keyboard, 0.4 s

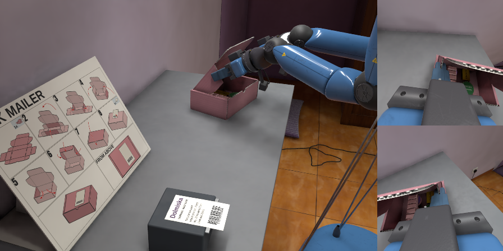R 211 432 1308, -69 52 51, 61 2 80, 2. L 95 432 1143, -70 52 48, 55 -3 83, 2. Base. Camera 575, 0 47 88, 100 -1 0

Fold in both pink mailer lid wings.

R> d11 f21 s7 i7 j10 x2 L> d10 f21 s7 i7 j10 x1
